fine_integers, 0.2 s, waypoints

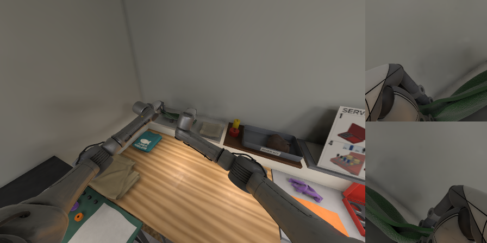R 841 58 386, 49 -7 -87, 86 -12 49, 2, tips 16 36 135, 26 53 135, 8 55 136, -11 52 132. L 907 267 387, 47 -14 -87, -84 25 -49, 3, tips 16 -38 134, 26 -56 136, 10 -60 137, -11 -51 131. Base. Head 8 35. Camera 146 15 861, 81 11 -58, 14 -99 0
84074,5838,38618,20509,17793,4695,187,1601,3577,13527,2554,5298,13537,819,5470,13574,-1124,5152,13163,90703,26731,38674,-16596,22277,-5861,319,1649,-3814,13429,2623,-5554,13606,1029,-5952,13679,-1123,-5149,13148,0,0,0,1389,6102

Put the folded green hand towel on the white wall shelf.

83450,5989,38023,20334,17659,4825,0,2309,8517,10913,1783,2827,12207,499,3991,12793,-1125,5223,13157,90054,26875,38008,-16453,22096,-6133,0,2250,-8311,11009,1846,-2907,12155,529,-4217,12757,-1123,-5137,13142,3,-1,0,1379,6119
